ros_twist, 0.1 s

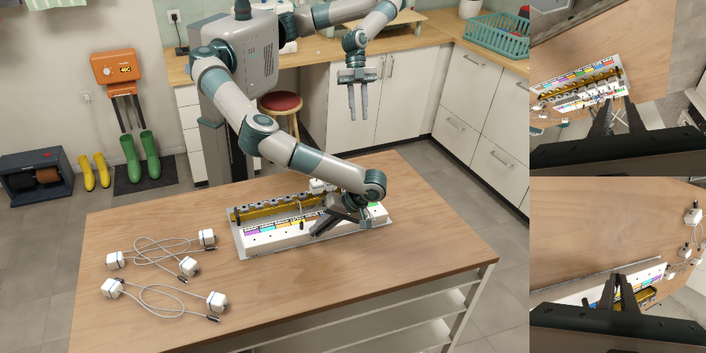R 636 -384 72, -53 -21 -82, -58 -61 53, 12. L 561 3 270, 39 -43 -82, 75 66 1, 29. Base. Camera 1066 -1105 949, -51 59 -62, 78 62 -5

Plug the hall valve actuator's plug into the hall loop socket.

right_twist: {linear: {x: -0.029, y: 0.072, z: 0.171}, angular: {x: 0.50, y: -0.46, z: 0.92}}
right_gripper: {position: 0.000}
left_twist: {linear: {x: 0.000, y: 0.000, z: 0.000}, angular: {x: 0.00, y: 0.00, z: 0.00}}
left_gripper: {position: 0.029}
cmd_vel: {linear: {x: 0.000, y: 0.000}, angular: {z: 0.00}}
